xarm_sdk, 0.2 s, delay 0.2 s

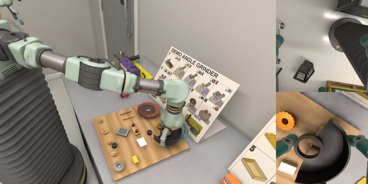R 66 -840 56, 0 0 -100, -73 -69 0, 93, tips 0 -56 147, 46 26 147, -47 27 147. L 392 226 338, 0 0 -100, 0 -100 0, 142, tips 0 82 147, 71 -41 147, -71 -41 147. Base. Camera -439 -868 663, 75 25 -61, 31 -95 0
right.set_servo_cartesian([66.1, -840.2, 56.4, 179.9, 0.1, -46.6])
right.set_gripper_position(557)
right.move_thumb(0.0, -56.5, 146.6)
right.move_index(45.6, 26.4, 146.8)
right.move_middle(-47.1, 27.4, 146.7)
left.set_servo_cartesian([391.7, 225.8, 337.7, 180.0, 0.1, 0.0])
left.set_gripper_position(850)
left.move_thumb(0.0, 82.0, 146.6)
left.move_index(71.1, -41.0, 146.5)
left.move_middle(-71.1, -41.0, 146.5)
base.move(0.0, 0.0, 0.0)

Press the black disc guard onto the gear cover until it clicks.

right.set_servo_cartesian([77.9, -829.9, 78.2, 179.9, 0.1, -46.6])
right.set_gripper_position(470)
right.move_thumb(0.0, -40.6, 145.7)
right.move_index(26.7, 14.6, 144.6)
right.move_middle(-27.9, 14.8, 144.6)
left.set_servo_cartesian([391.8, 225.7, 337.7, 180.0, 0.1, 0.0])
base.move(0.0, -0.1, 0.0)
